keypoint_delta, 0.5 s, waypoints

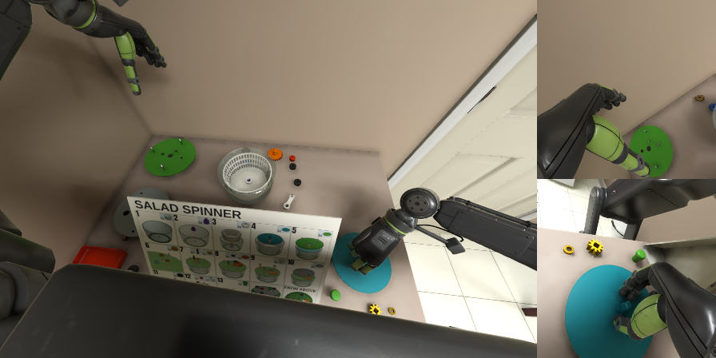R 266 586 121, 0 100 0, -75 0 -66, 29, tips 15 25 124, 24 69 125, 6 69 125, -10 40 66, -21 39 59. L -277 245 455, 0 100 1, -15 1 -99, 96, tips 15 12 123, 21 -106 124, 4 -106 125, -13 -107 122, -28 -104 102. Base. Head 9 56. Camera 610, 0 83 56, 100 0 0

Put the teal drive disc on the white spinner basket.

R500500500488499490512500511t500507500i500493500m500490500r500500500l500500500 L500500500 B500500500
